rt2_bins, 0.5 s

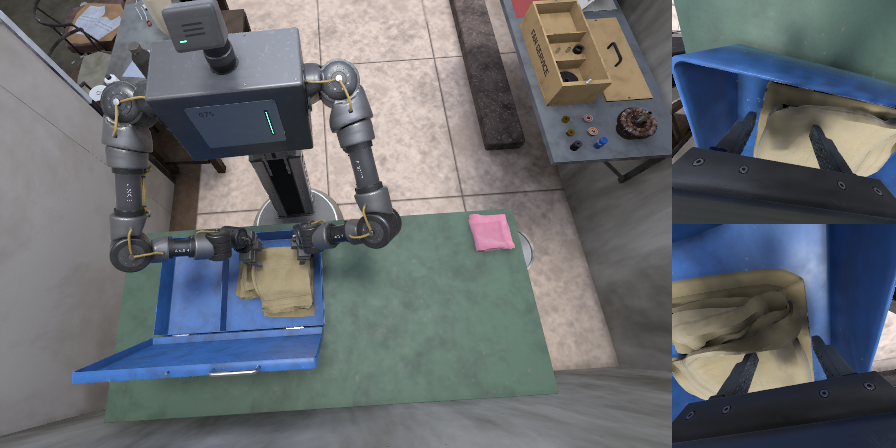R 322 -84 61, 6 20 -98, -100 6 -5, 75. L 329 77 61, 3 -20 -98, 100 -4 4, 75. Base. Camera 684 213 1333, -34 1 -94, 10 99 -3

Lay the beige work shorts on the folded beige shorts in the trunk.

0 125 128 152 127 128 129 81 125 128 151 128 128 128 82 128 128 128
